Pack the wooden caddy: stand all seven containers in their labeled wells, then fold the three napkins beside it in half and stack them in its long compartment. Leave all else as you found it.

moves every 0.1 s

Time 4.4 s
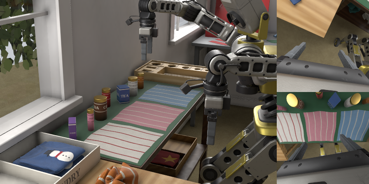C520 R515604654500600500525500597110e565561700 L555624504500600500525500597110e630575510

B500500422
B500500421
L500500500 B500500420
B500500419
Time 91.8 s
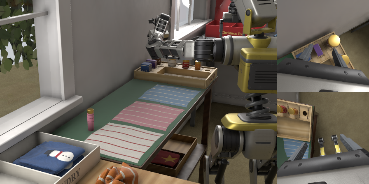C520 R631604753500600500600500498110e690561714 L526631796477586546589500546065e527608706

L476500451497489498500
L476500451497489499500e470499464
L475500451497490498495
L475499450497490498500
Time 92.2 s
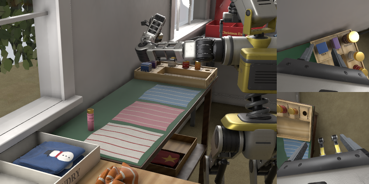C520 R631604753500600500600500498110e690562714 L516630774472588539581500559060e514608690

L476499451497490498500
L476500451497489498500
L476500451498489498496
L476499451498490498500
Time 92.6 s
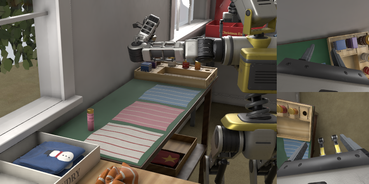C520 R631604753500600500600500498110e690561714 L505630753468589532570500571056e505604672

L476499451497490497500
L476499451498490497500
L476498451498490498496
L476498451498490498500
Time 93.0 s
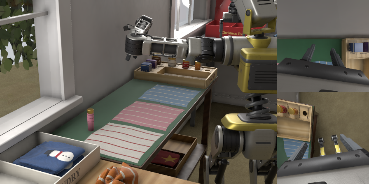C520 R631604753500600500600500498110e690561714 L495629731467591524559500581052e502590650

L477499452498490498497e507474456
L477499451498489497500e510479458
L477498451498489497500
L477498451498490498500
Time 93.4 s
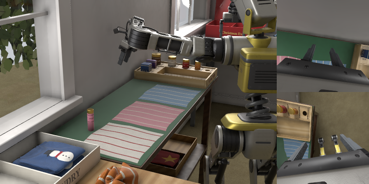C520 R631604753500600500600500498110e690561714 L485628710467593516545500589049e506580631

L479499451499491498500
L481500450499491497500
L483500449498490497497
L485501448498491498500
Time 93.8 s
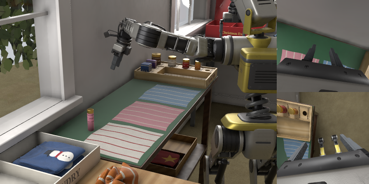C520 R631604753500600500600500498110e690561714 L476628688469595510532500595046e514574615

L486501448499491498500
L488501448499491497500e521502471
L489502448499491497500
L489503448499492497500
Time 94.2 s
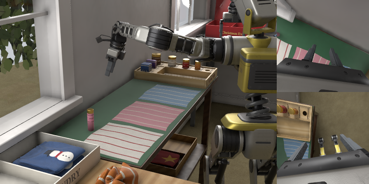C520 R631604753500600500600500498110e690561714 L471629665472596506519500598046e524574602

L489502448499492497503
L490501452499492498500e514524479
L491501456499493498500e505554481
L490502456499493498500e500572488
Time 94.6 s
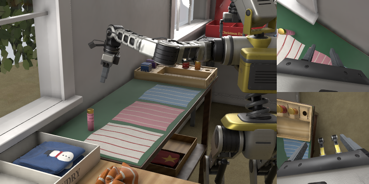C520 R631604753500600500600500498110e690561714 L467630644475597502509500600049e530586593

L490502452499492498500e498572499
L490502449499491497500e500560505
L489502448500491497500e499540508
L489502447500491497503e500524506
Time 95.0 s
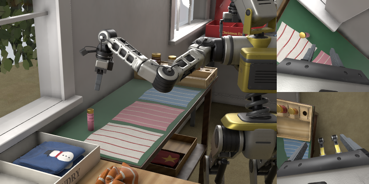C520 R631604753500600500600500498110e690561714 L462631622479598500496499600051e530611594

L490502447499491497500e500511503
L490506453499492498500e500507502
L492515463499494499500e500512504
L494519476499496500500e500516506
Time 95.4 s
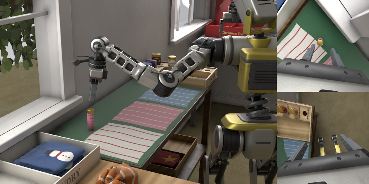C520 R631604753500600500600500498110e690561714 L459636603483599498486500599052e530616595

L496518489499498500500e500516507
L498513497e499513506
hold
L500500500
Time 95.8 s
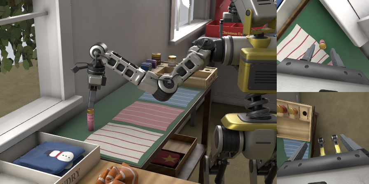C520 R631604753500600500600500498110e690561714 L458641602483599497485500599052e530621597

hold
hold
L499506500500500500497e500506503
L499513499500500500495e500512506
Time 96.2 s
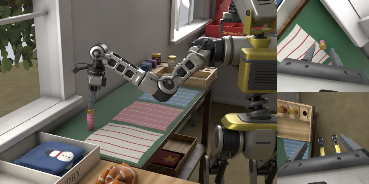C520 R631604753500600500600500498110e690561714 L458643602483599497485500599047e530622598

L498516499500500500497e500515508
L498517499500500501496e500515509
L497516500e500513508
L498515500500500500497e500511507
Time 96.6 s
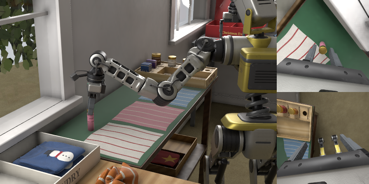C520 R631604753500600500600500498110e690561714 L457650601482598497485500599040e531629601

L498513500e500509506
L498510500e500507505
L499506500
L500502500
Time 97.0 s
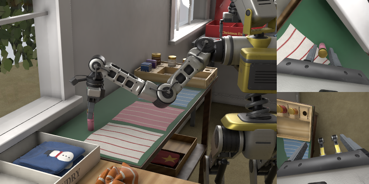C520 R631604753500600500600500498110e690561714 L456653601483598497485500599040e530632603

hold
L500500500500500500495
L500500500
L500500500500500500495
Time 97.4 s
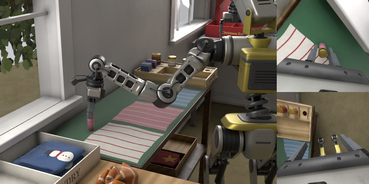C520 R631604753500600500600500498110e690561714 L456653601483598497485500599030e530632603

hold
L500500500500500500495
hold
L500500500500500500495
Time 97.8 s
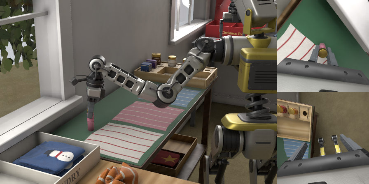C520 R631604753500600500600500498110e690561714 L456653601483598497485500599025e530632603

hold
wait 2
L499491502
L498481505500501500500
L498473509500502500500
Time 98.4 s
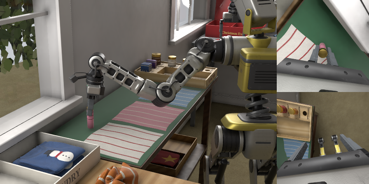C520 R631604753500600500600500498110e690561714 L456649602483598497485500599025e529630603

L498470513500503500500
L500472524500505500500e492482497
L503478537500506500500e496482494
L505486546500507500500e496486497
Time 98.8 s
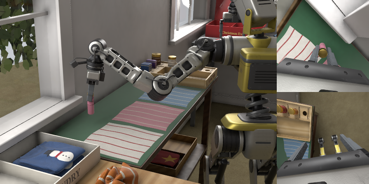C520 R631604753500600500600500498110e690561714 L456638613482598498492501600025e526623602

L506491551501509500500e494491502
L507493553501509500500e492489503
L508493553501509500500e491481501
L508493553500509499500e490477502
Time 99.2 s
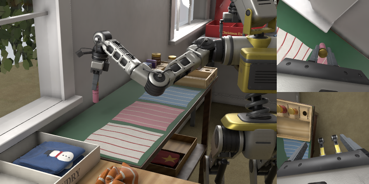C520 R631604753500600500600500498110e690561714 L459634635482598501505500600025e523617603

L509493553501509500500e489472503
L512494552501510500500e489469504
L515494551500510500500e488468508
L517494551500510500500e489467509
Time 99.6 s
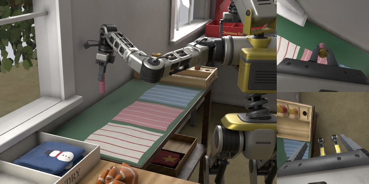C520 R631604753500600500600500498110e690561714 L465632658483598503519501598025e517604605

L520495550501511500500e488474514
L524495548501511500500
L526495547501511500500
L528496545500511500500
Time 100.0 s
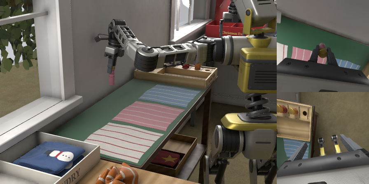C520 R631604753500600500600500498110e690561714 L475630679483598506535500594025e512596613

L530496543500512499500
L533496542500512499500
L535497541501512500500
L536498539501512500500e489502530
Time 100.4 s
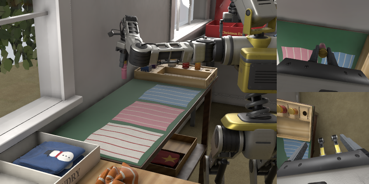C520 R631604753500600500600500498110e690561714 L489628698485598509551500586025e506595625

L537498538500512500500
L538497538500512500500
L539497537500512500500
L539498537500511500500
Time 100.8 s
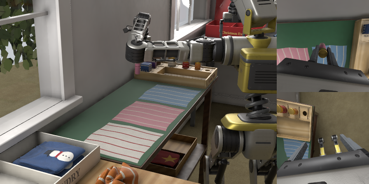C520 R631604753500600500600500498110e690561714 L506627714487598511566500575025e502595640

L539499537500511500500
L540499535500512499500
L541498534501511499500
L542498534501511500500
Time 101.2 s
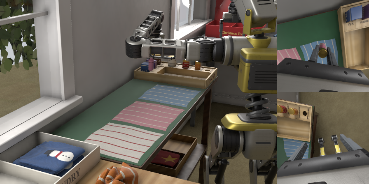C520 R631604753500600500600500498110e690561714 L524626730489598513578500563025e502595660

L542499533500511500500e510497544
L543499532500510500500e513493543
L543498531501510500500e516495544
L544499530501510500500
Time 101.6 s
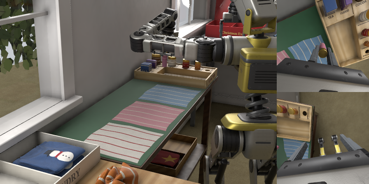C520 R631604753500600500600500498110e690561714 L543626744491598515587500549025e508593680

L545500529500510500500
L545499528500510500500
L546500527500510500500
L546500527501509499500
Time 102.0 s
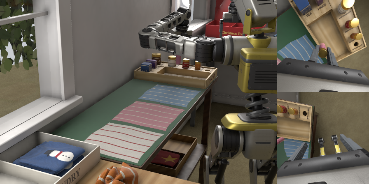C520 R631604753500600500600500498110e690561714 L563626757493599516593501536025e519593698

L546500527501509499500e532495533
L547500526500510500500e535493531
L547499526500510500500
L546499526501509500500
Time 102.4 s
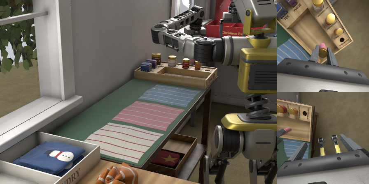C520 R631604753500600500600500498110e690562714 L583626768496599516598500522025e534591712

L546500526501509500500
L544504526501509500500
L539509523501508500500
L526516517500505500500
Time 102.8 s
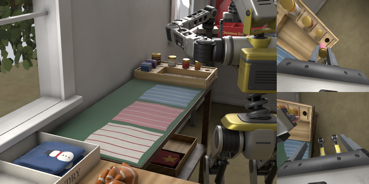C520 R631604753500600500600500497109e690561714 L602627779498598517600501509025e553591721

L513522511
L506526507
L504525504
L501523504502497503500e502508501
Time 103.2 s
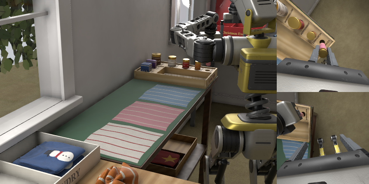C520 R632605754502600500600498497109e690562714 L606636782502599515600497505025e556595722

L500520503e502505502
L500513502e502502501
L500505500
hold
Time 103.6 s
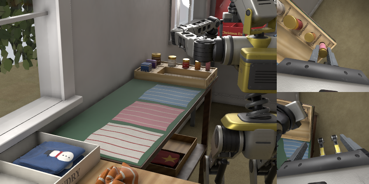C520 R631604753500600500600500497110e690561714 L607642783498598518600500507025e557596723

hold
hold
hold
L500501500
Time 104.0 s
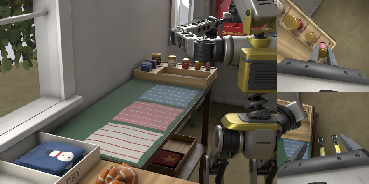C520 R631604753500600500600500498110e690561714 L607642783499598518600500507025e557597723

L500503500
L500504500
L500504500
L500503500
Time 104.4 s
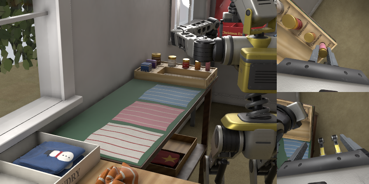C520 R631604753500600500600500498110e690561714 L607643783499598518600500507025e557597723

L500503500
hold
hold
hold
L500505499
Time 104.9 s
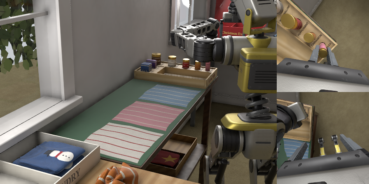C520 R631604753500600500600500498110e690561714 L607644783499598517600500507025e557598722

L500510499
L499513500
L499512500
L500511500500500499500
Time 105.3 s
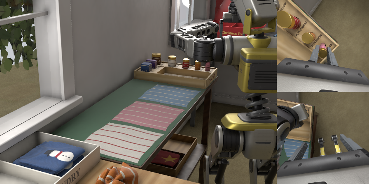C520 R631604753500600500600500498110e690561714 L606649783499598518600500507025e556600722

L500510500
L500506500500500500500
hold
hold
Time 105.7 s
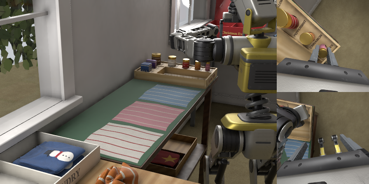C520 R631604753500600500600500498110e690561714 L606652783499598518600500507025e556602722

hold
L500500500500500500512
hold
hold
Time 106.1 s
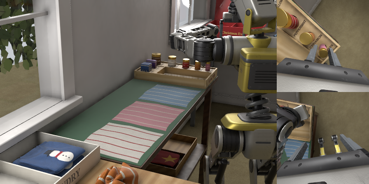C520 R631604753500600500600500498110e690561714 L606652783499598518600500507037e556602722

hold
hold
hold
hold
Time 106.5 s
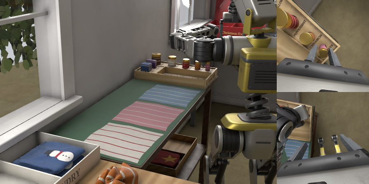C520 R631604753500600500600500498110e690561714 L606652783499598518600500507037e556602722

hold
hold
L500492498
L500483497
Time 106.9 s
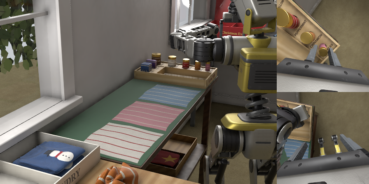C520 R631604753500600500600500498110e690561714 L606649782499598518600500507037e556601722

L500476497
L499472496500499501504
L493469493500497501500
L484470490500494500500e485484495
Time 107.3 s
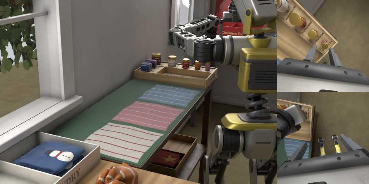C520 R630603753498600500600502498110e690561714 L604638780497598518599501511041e554596722

L472480484500489499500e471489489
L462487478500486498503
L458491474500486497500
R499503499500501498496 L456500475500485498500
